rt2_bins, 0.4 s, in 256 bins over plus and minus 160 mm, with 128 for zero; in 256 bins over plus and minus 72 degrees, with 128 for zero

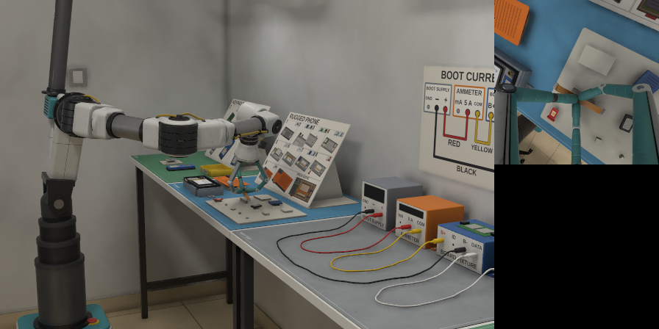R 568 -259 20, 1 29 -96, -4 -96 -29, 4, tips 0 -5 166, 10 4 168, -9 4 168. Base. Camera -232 -2102 518, 40 90 -19, 91 -41 0

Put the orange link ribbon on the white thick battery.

0 128 128 129 128 128 128 255 128 128 128 128 128 128 128 128 128 128 128 128
